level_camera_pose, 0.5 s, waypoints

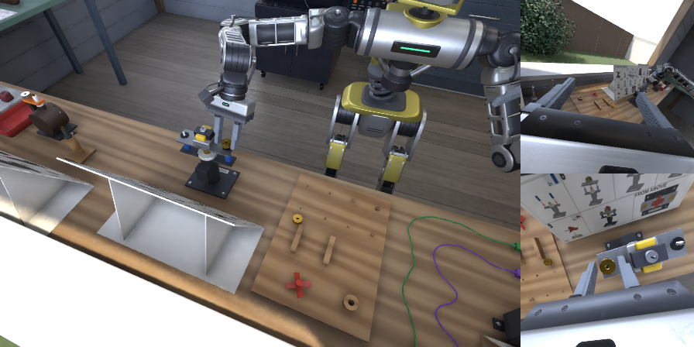R -88 523 540, -17 94 -29, -89 -3 45, 38. L 499 352 418, -91 7 -41, -41 -10 91, 110. Base. Camera 716, 0 77 64, 100 0 0
R478631385483594471411497545038 L625588354409507459459490591110 B500500500

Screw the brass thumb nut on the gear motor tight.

R478631385500600500404500528038 L625588355
